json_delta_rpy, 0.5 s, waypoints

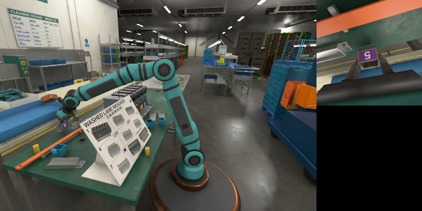R 288 823 74, 30 49 -82, -85 52 0, 49. Base. Camera -708 437 531, 91 -23 -34, -24 -97 2

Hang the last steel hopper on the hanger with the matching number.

{"arm": {"position": {"x": 65.9, "y": -128.7, "z": 153.9}, "rotation": {"roll": 0.1, "pitch": 0.1, "yaw": 0.5}, "grip": 0.35}, "base": {"forward": 0.0, "left": -0.1, "turn_left": 0.0}}
